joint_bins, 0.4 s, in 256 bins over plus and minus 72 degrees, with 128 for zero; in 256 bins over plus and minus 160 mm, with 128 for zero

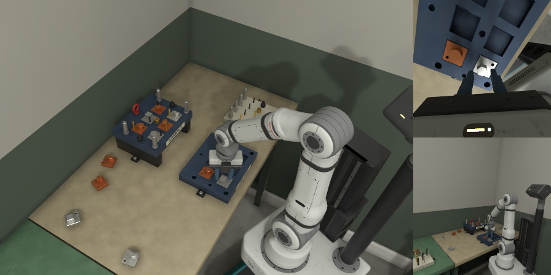R joints 85 -2 138 0 44 42, 86 -306 71, 0 0 -100, -80 61 0, 35. Torso joints 422. Base. Camera 651 253 1142, -44 -51 -74, -79 61 4

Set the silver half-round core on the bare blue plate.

114 127 126 128 131 129 81 128 128 128 128
